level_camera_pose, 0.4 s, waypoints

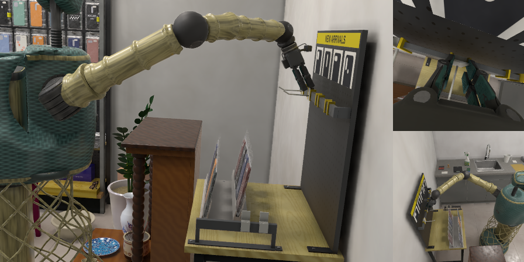R 453 186 1714, 50 87 -3, -6 0 -100, 29. Base. Camera 717, 1 23 97, 100 -5 0
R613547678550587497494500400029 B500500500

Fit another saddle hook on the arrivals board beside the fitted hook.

R613547679549587497494500400043
